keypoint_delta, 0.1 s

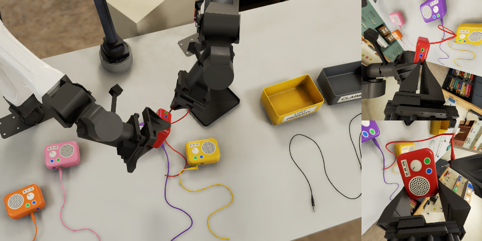R -39 857 408, 83 55 -2, 51 -76 39, 65. L -2 817 464, -51 76 -40, 86 44 -26, 7. Camera 1041, 1 89 46, 100 -1 0

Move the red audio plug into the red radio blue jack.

R500500500505492504495508496 L500501500494496501505502497
